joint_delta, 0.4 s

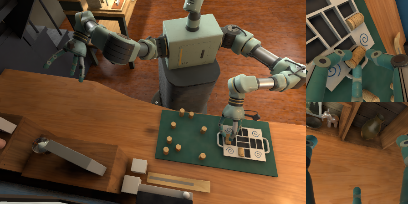R joints 133 18 55 129 50 136 104, 202 -617 267, 69 -53 -49, -61 -79 -2, 142, tips 0 -82 147, 71 41 147, -71 41 147. L joints 92 32 -83 125 -158 102 44, 541 61 57, 67 -20 -72, 68 -22 69, 27, tips 0 26 147, 17 -9 148, -18 -10 148. Torso joints 236. Base. Camera 754 -289 849, -50 3 -87, 16 99 -5

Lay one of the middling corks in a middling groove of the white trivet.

R500500500500500500501500 L497511457533434470561485t500500500i490501496m511501496 B500500500
